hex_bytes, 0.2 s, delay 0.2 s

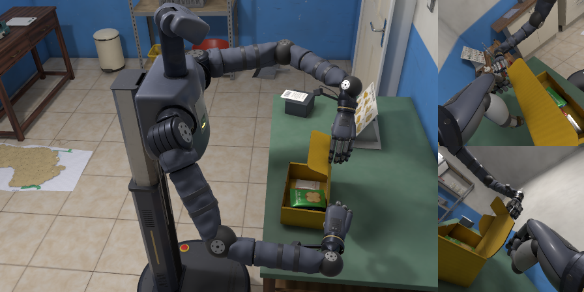R 306 1018 980, 27 53 80, 17 -85 50, 0, tips 21 44 80, 18 48 125, 6 43 74, -10 41 66, -22 39 60. L 331 923 1160, -10 99 1, 23 2 97, 73, tips 15 -3 125, 21 -92 125, 4 -91 125, -12 -91 122, -28 -93 108. Base. Camera 1987, -4 60 80, 100 6 0

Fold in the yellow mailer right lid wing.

7F77F47FE800800800FFF8008008008008008008008008008008008008008008008008008008008008003FB8008008007FF8127FA800800800800800800800800800800800800
